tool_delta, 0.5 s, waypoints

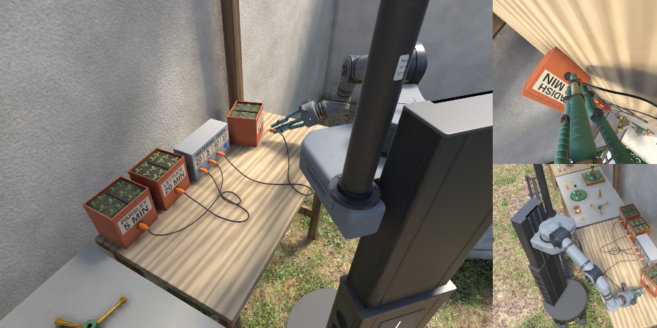R 103 728 1136, -87 47 12, 45 87 -19, 18. Base. Camera 1590, -2 63 77, 100 4 0

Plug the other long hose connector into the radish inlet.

R501499504500501500489 B500500500
